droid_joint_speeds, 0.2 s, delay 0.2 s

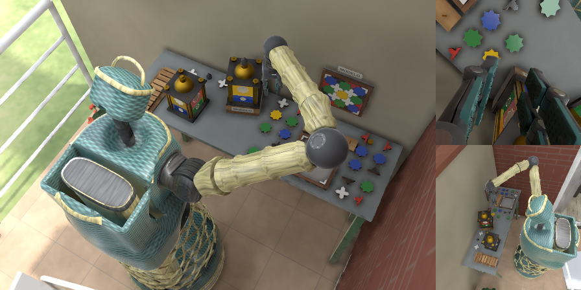R joints 158 51 34 122 -55 -76 15, 571 -288 293, 0 1 -100, -53 85 1, 34. Torso joints 617. Base. Camera -401 -694 1678, 40 29 -87, 49 -87 -6

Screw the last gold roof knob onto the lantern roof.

[-0.09, 0.38, 0.10, -0.28, -0.29, -0.36, -0.84, 0.70, 0.006, 0.000, 0.000, 0.00]
